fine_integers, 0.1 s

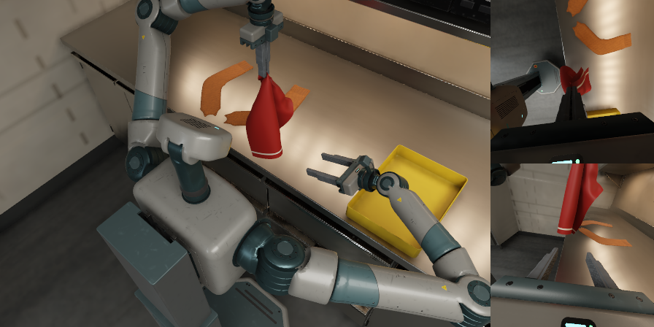R 476 -74 1060, 0 94 -35, 100 0 0, 71. L 475 143 1332, -1 0 -100, 100 0 -1, 2. Base. Camera -229 -490 2060, 43 47 -77, 67 -74 -7
47603,-7368,106016,-14689,-14653,-10191,7099,47550,14336,133229,-22185,-22194,58,181,0,0,0

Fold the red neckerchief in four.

47555,-7229,106015,-14647,-14573,-10237,7099,47641,14394,133321,-22193,-22220,4,26,21,1,0
